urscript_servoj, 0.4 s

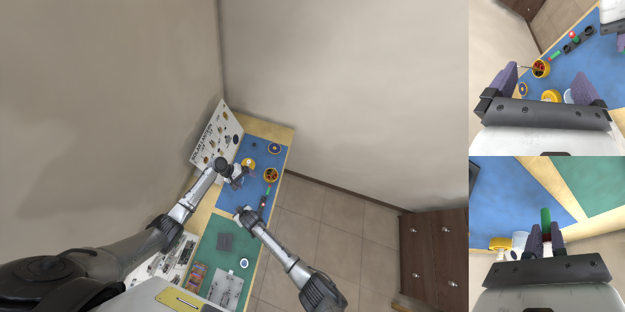R joints 15 12 -71 72 18 -42 3, 323 34 76, 21 37 -91, -87 50 0, 17. L joints 10 2 -11 74 58 -74 34, 461 51 209, 7 -80 -59, -56 46 -69, 94. Torso joints 689. Base. Camera 216 21 1013, 39 15 -91, 35 -94 0
servoj([0.2546, 0.2019, -1.2332, 1.2553, 0.3079, -0.7345, 0.0577]) # right
rq_move(209) # right
servoj([0.1691, 0.0399, -0.1920, 1.2940, 1.0151, -1.2911, 0.5992]) # left
rq_move(0) # left
set_torso([0.689])
set_base([0.000, 0.000, 0.0000])

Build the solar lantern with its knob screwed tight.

servoj([0.2571, 0.2857, -1.2035, 1.5663, 0.3036, -0.9662, 0.1054]) # right
rq_move(255) # right
